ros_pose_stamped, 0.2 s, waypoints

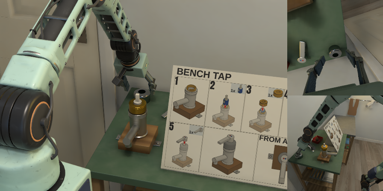R 743 86 66, 48 6 -88, -11 99 1, 82. Base. Camera -501 -497 918, 77 35 -54, 40 -91 -2
pose: {position: {x: 0.7428, y: 0.0855, z: 0.0661}, orientation: {x: -0.053, y: 0.967, z: 0.017, w: 0.247}}
gripper: {position: 0.0820}
base: {forward: 0.0000, left: 0.0000, turn_left: 0.000}

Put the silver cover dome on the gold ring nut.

pose: {position: {x: 0.7533, y: 0.0865, z: 0.0438}, orientation: {x: -0.050, y: 0.967, z: 0.018, w: 0.248}}
gripper: {position: 0.0760}
base: {forward: -0.0011, left: 0.0006, turn_left: -0.001}
